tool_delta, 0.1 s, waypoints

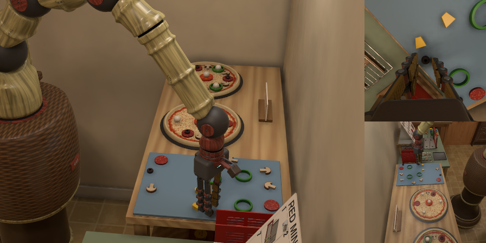R 75 994 1064, 0 100 0, 69 0 73, 30. Base. Camera 1042, 0 56 83, 100 0 0

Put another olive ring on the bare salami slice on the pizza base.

R501501499500500500500 B500500499
